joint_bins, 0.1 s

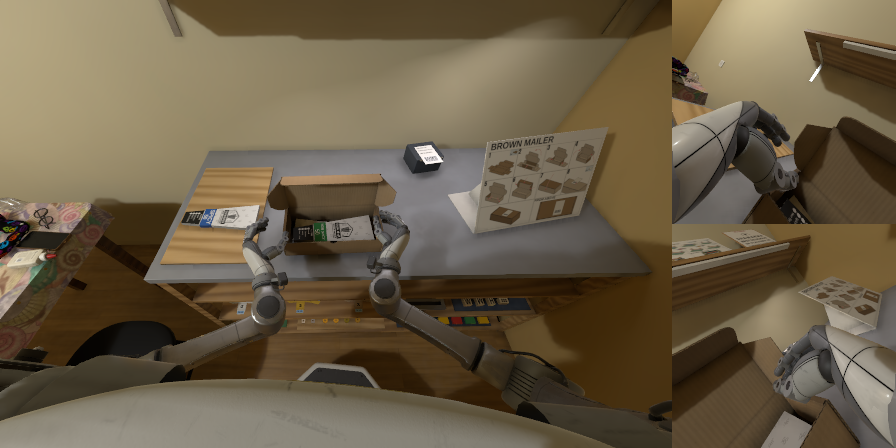R joints 12 26 -59 97 -72 -68 173, 580 -86 939, 87 46 -16, 48 -83 26, 4, tips 17 41 134, 25 60 135, 7 60 135, -11 61 131. L joints 0 37 -56 110 -73 -78 171, 504 217 947, 95 -25 -19, -30 -91 -28, 49, tips 13 -18 134, 25 -83 136, 6 -84 135, -11 -84 131. Torso joints 801. Base. Head 5 53. Camera 127 7 1492, 60 5 -80, 9 -100 0

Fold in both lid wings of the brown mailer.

128 128 128 128 128 128 128 8 128 128 128 128 128 128 128 128 128 128 128 128 126 144 130 138 135 139 125 121 128 128 128 128 128 128 128 128 128 128 128 128 128 128 128 128 128 128
